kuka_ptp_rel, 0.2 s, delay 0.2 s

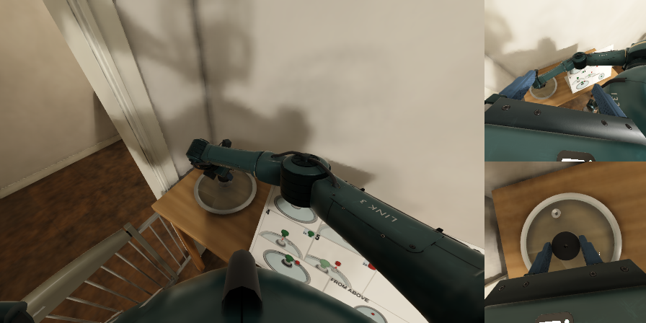R joints 74 -17 -95 41 -128 80 96, 577 72 941, 40 -25 -88, -52 -85 0, 52. L joints 113 60 -32 125 -55 90 18, 245 148 1446, 47 -67 -58, -88 -42 -23, 110. Torso joints 497. Base. Head 0 42. Camera 113 0 1431, 74 0 -67, 0 -100 0

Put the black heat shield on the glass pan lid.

R: PTP_REL {A1 -0.44, A2 -0.22, A3 -0.23, A4 -0.70, A5 -0.14, A6 -0.57, A7 -0.12}
R: GRIP(45.9)
L: PTP_REL {A1 0.04, A2 -0.07, A3 -0.04, A4 0.00, A5 -0.04, A6 0.00, A7 0.05}
